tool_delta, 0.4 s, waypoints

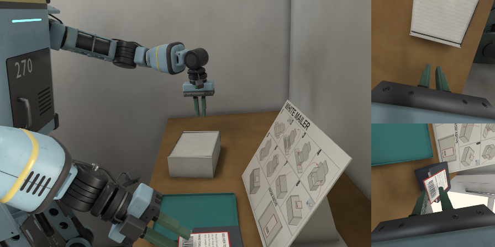R -50 414 503, 78 62 -3, 62 -79 -3, 29. L 26 374 1160, 1 100 1, -98 1 20, 13. Base. Camera 497, -3 33 94, 100 9 0

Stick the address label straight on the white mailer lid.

R500500500500500500485 L500500500500500500500 B500500500
